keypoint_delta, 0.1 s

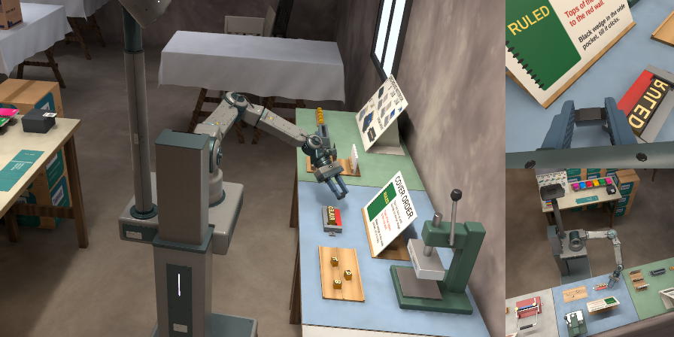R 404 1026 1615, 52 57 -63, -78 1 -63, 33. Base. Camera 1107, 3 50 86, 100 -6 0

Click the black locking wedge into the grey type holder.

R505502468452499454456498487 B500500500
